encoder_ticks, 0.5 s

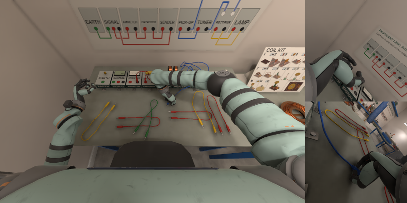R joints 75 20 -90 65 135 -128 -120, 431 -107 -3, 0 0 -100, -68 -73 0, 0, tips 15 30 88, 16 47 90, 6 37 58. L joints -15 24 4 131 15 -23 112, 434 292 199, 76 -65 0, -65 -76 0, 11, tips 15 -23 90, 14 -57 91, 5 -37 62. Torso joints 285. Base. Head 0 55. Camera 106 1 576, 50 0 -87, 0 -100 0
2905,2275,1029,2786,3587,595,683,0,15,30,88,16,47,90,6,37,58,1879,2322,2093,3535,2217,1783,3325,11,15,-23,90,14,-57,91,5,-37,62,285,0,0,2048,2048,2675

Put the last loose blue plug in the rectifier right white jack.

2937,2301,1023,2833,3631,582,713,0,18,48,78,20,29,77,6,37,54,1879,2322,2093,3535,2217,1783,3325,12,14,-23,90,14,-57,91,5,-37,62,285,0,0,2048,2048,2674
